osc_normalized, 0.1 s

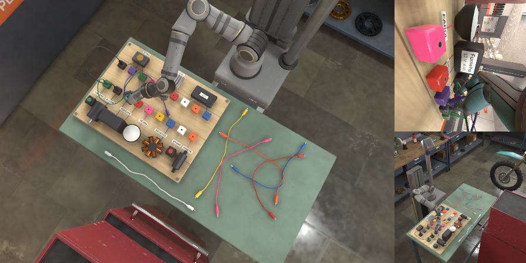R 475 -367 44, -8 -78 -62, 98 -19 11, 0, tips 6 31 103, 14 48 106, 6 38 52. Base. Camera 685 124 1159, -20 -12 -97, -53 85 0

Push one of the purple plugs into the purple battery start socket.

[0.000, 0.000, 0.000, 0.000, 0.000, 0.000, 1.00, 0.000, 0.000, 0.000, 0.000, 0.000, 0.000, 0.000, 0.000, 0.000, 0.000, 0.000, 0.000]
